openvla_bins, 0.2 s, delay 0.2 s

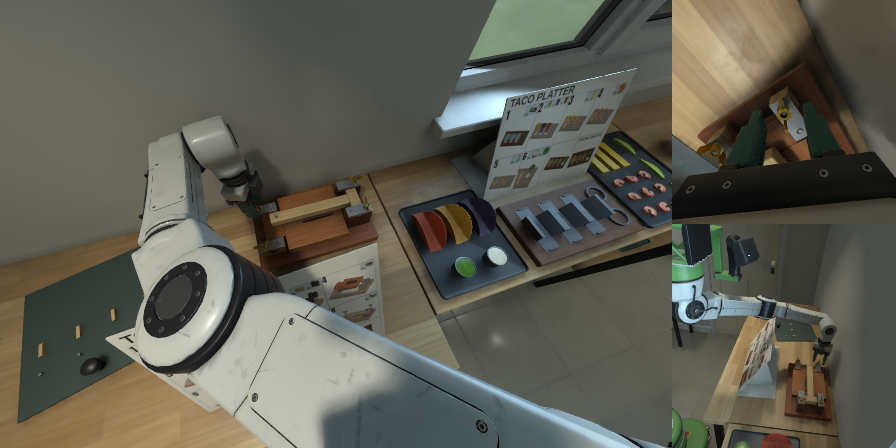R -225 -52 613, -1 45 89, 9 -89 44, 44. Base. Head -17 63. Camera 620, 0 -45 -89

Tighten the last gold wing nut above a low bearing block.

133 138 123 128 128 128 120 128 128 128 128 128
